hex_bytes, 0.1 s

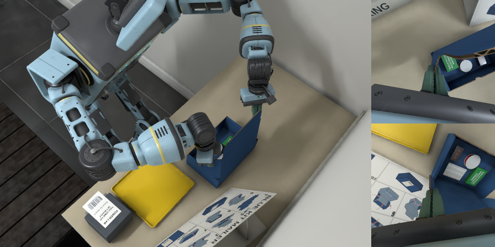R 121 1143 539, 22 97 -8, 13 5 99, 2. L 296 1144 729, 12 95 -29, -98 6 -19, 2. Base. Camera 1330, 3 86 52, 100 -3 0

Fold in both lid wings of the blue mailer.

82784D80584E7B29B8FFF7D885F7FE89084C649FFF800800800
